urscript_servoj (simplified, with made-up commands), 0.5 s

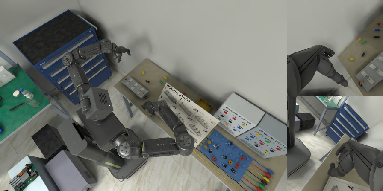R joints 98 42 -108 123 112 -45 -35, 350 -34 97, -6 -1 -100, -24 97 0, 17, tips 14 19 91, 14 60 91, 6 36 62, -8 34 56, -18 33 50. L joints 145 78 -116 119 89 -81 40, 448 330 313, 0 0 -100, -100 0 0, 81, tips 13 10 103, 18 -89 104, 3 -90 105, -11 -90 102, -24 -88 86. Torso joints 679. Base. Camera 90 -418 1211, 26 40 -88, 77 -64 -7
right: servoj([1.7038, 0.7374, -1.8820, 2.1418, 1.9544, -0.7867, -0.6131])
right: rq_move(202)
right: set_thumb([0.014, 0.019, 0.091])
right: set_index([0.014, 0.060, 0.091])
right: set_middle([0.006, 0.036, 0.062])
right: set_ring([-0.008, 0.034, 0.056])
right: set_little([-0.018, 0.033, 0.050])
left: servoj([2.5369, 1.3681, -2.0316, 2.0808, 1.5555, -1.4114, 0.6993])
left: rq_move(0)
left: set_thumb([0.013, 0.010, 0.103])
left: set_index([0.018, -0.089, 0.104])
left: set_middle([0.003, -0.090, 0.105])
left: set_ring([-0.011, -0.090, 0.102])
left: set_little([-0.024, -0.088, 0.086])
set_torso([0.679])
set_base([0.000, 0.000, 0.0000])

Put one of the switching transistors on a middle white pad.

right: servoj([1.7043, 0.7363, -1.8822, 2.1423, 1.9537, -0.7862, -0.6113])
right: rq_move(201)
right: set_ring([-0.009, 0.034, 0.055])
right: set_little([-0.018, 0.033, 0.049])
left: servoj([2.5373, 1.3697, -2.0314, 2.0808, 1.5555, -1.4121, 0.6982])
set_base([0.013, -0.158, 0.0429])
